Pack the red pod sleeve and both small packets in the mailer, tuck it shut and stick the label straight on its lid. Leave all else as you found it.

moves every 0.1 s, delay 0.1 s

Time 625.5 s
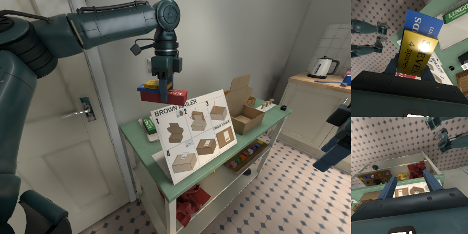C530 R585559305491599511421500439070e618501228 L494542354500600500527500596049e430502317

B502493508
B501494506
B501496505
B501497504
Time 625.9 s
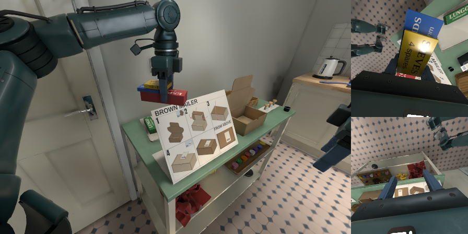C530 R585559305491599511421500439070e618501228 L494542354500600500527500596049e429502317

hold
hold
B500499501
B501497503
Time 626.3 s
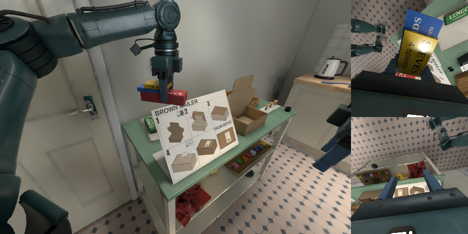C530 R585559305491599511421500439070e618501228 L494542354500600500527500596049e430502317

B501496505
B501495506
B501494507
B502493508
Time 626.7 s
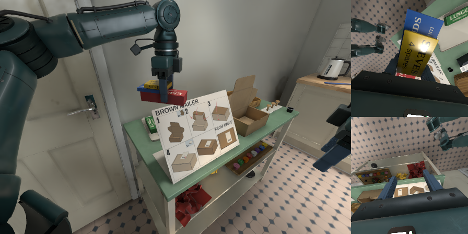C530 R585559305491599511421500439070e618501228 L494542354500600500527500596049e430502317

B502492509
B502491510
B502490511
B503490511
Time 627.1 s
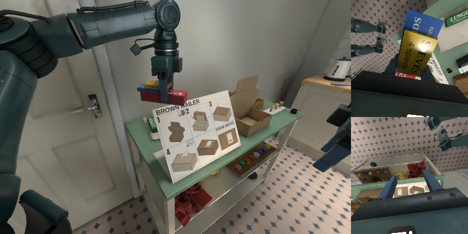C530 R585559305491599511421500439070e618501228 L494542354500600500527500596049e430502317

B503490511
B502490512
B502490512
B502491511
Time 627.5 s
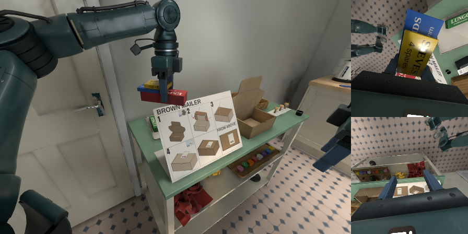C530 R585559305491599511421500439070e618501228 L494542354500600500527500596049e430502317

B502492509
B502492508
B502493508
B501494507
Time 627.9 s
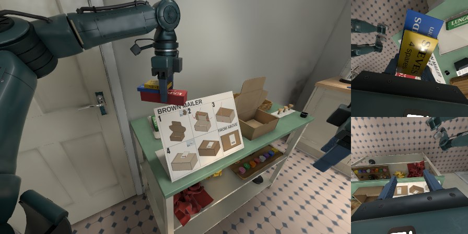C530 R585559305491599511421500439070e618501228 L494542354500600500527500596049e429502317

B501496505
B501497504
hold
hold
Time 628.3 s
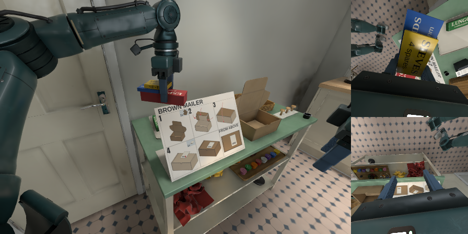C530 R585559305491599511421500439070e618501228 L494542354500600500527500596049e430502317

B500498502
B501496504
B502494506
B502493508
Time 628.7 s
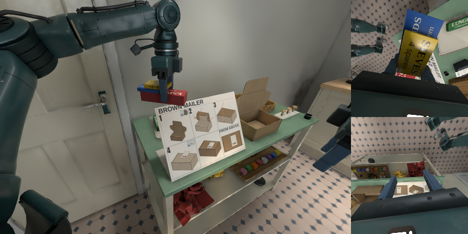C530 R585559305491599511421500439070e618501228 L494542354500600500527500596049e430502317

B502492510
B502491511
B502490511
B502491510
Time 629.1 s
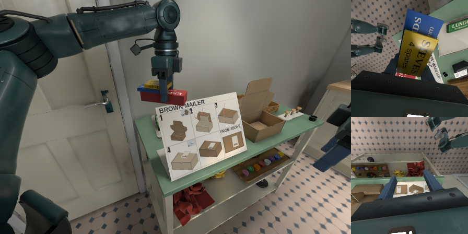C530 R585559305491599511421500439070e618501228 L494542354500600500527500596049e430502317

B502492509
B502493508
B501495506
B501497504
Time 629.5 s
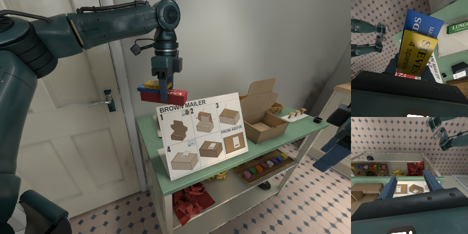C530 R585559305491599511421500439070e618501228 L494542354500600500527500596049e429502317

hold
hold
B500499501
B501497502
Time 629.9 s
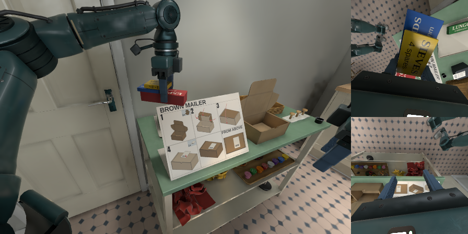C530 R585559305491599511421500439070e618501228 L494542354500600500527500596049e430502317

B501496502
B502495502
B502495503
B502494504
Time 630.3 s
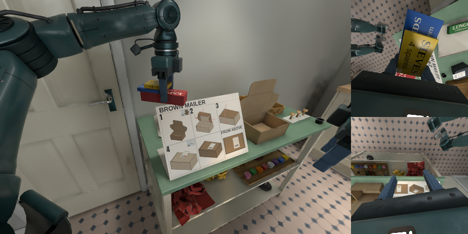C530 R585559305491599511421500439070e618501228 L494542354500600500527500596049e430502317

B503493504
B503492505
B503492505
B503491505
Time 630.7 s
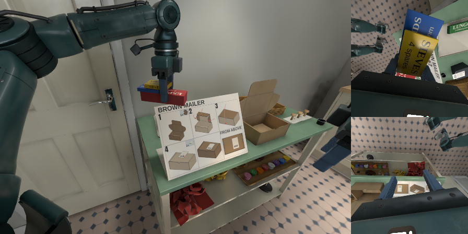C530 R585559305491599511421500439070e618501228 L494542354500600500527500596049e429502317

B504491506
B504491506
B504491506
B504490506
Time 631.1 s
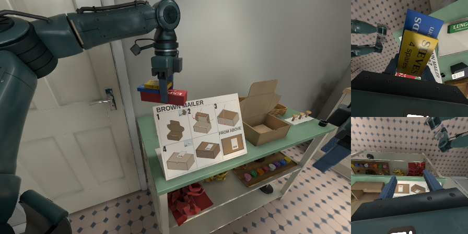C530 R585559305491599511421500439070e618501228 L494542354500600500527500596049e430502317

B504490506
B504490506
B504490506
B504491506
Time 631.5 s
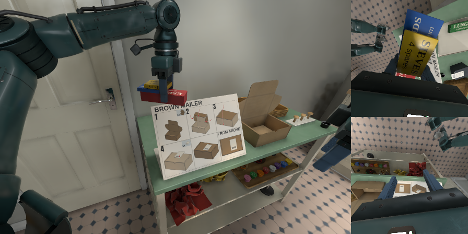C530 R585559305491599511421500439070e618501228 L494542354500600500527500596049e430502317

B503491505
B503492505
B503492505
B503493505
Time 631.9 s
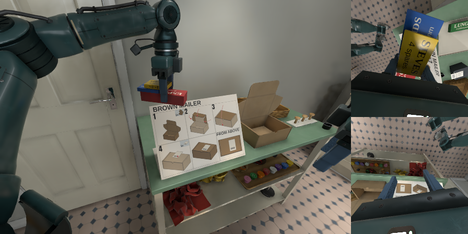C530 R585559305491599511421500439070e618501228 L494542354500600500527500596049e430502317

B503494504
B502495503
B502495503
B502496503
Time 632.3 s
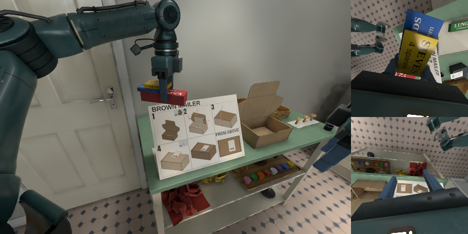C530 R585559305491599511421500439070e618501228 L494542354500600500527500596049e430502317

B501497502
B500498501
hold
B501499500
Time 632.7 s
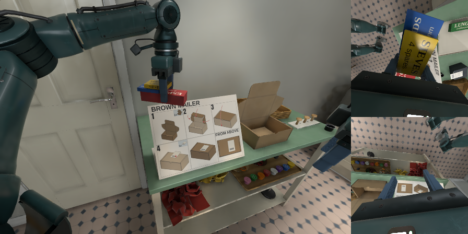C530 R585559305491599511421500439070e618501228 L494542354500600500527500596049e430502317

hold
B501498501
B501497502
B502495503
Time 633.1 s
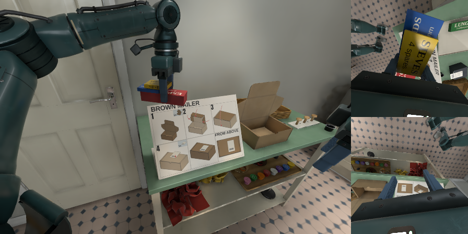C530 R585559305491599511421500439070e618501228 L494542354500600500527500596049e430502317

B502494504
B502494504
B503494504
B503493504
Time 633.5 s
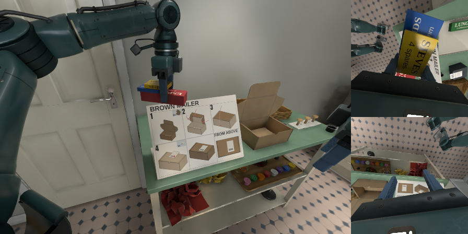C530 R585559305491599511421500439070e618501228 L494542354500600500527500596049e430502317

B503492505
B503491506
B504490506
B504490506
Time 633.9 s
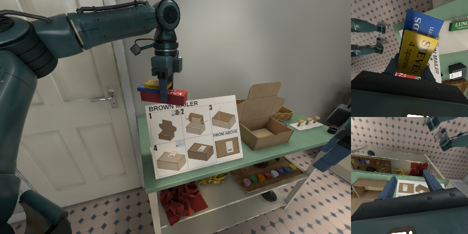C530 R585559305491599511421500439070e618501228 L494542354500600500527500596049e430502317

B504490506
B504491506
B504491506
B504490506
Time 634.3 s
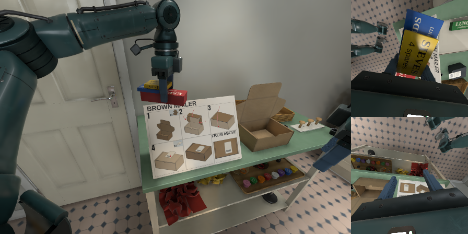C530 R585559305491599511421500439070e618501228 L494542354500600500527500596049e430502317

B504490506
B503491505
B503492505
B503492505
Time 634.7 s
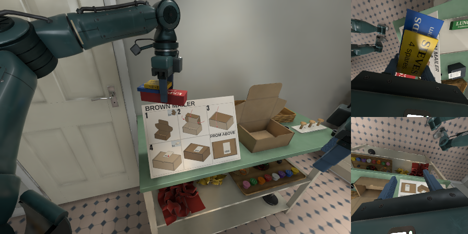C530 R585559305491599511421500439070e618501228 L494542354500600500527500596049e430502317

B503493505
B503494504
B502494503
B502495503
